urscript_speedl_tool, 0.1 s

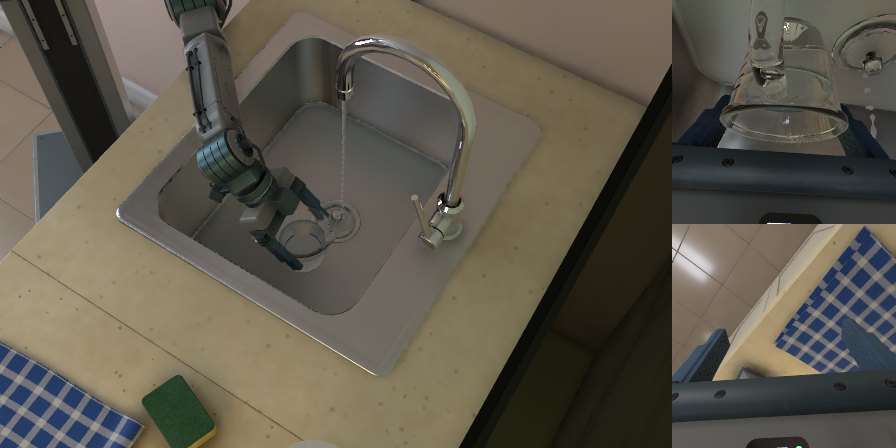R -651 971 368, 0 100 0, 98 0 21, 110. L -48 1187 659, 59 77 -26, 40 0 92, 95. Camera 2055, 0 87 50, 100 0 0

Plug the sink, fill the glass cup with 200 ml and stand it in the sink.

speedl(in_tool([0.000, 0.000, 0.000, 0.00, 0.00, 0.00]), a=5) # right
rq_move(0) # right
speedl(in_tool([0.038, -0.001, 0.043, 0.00, 0.00, 0.00]), a=5) # left
rq_move(57) # left
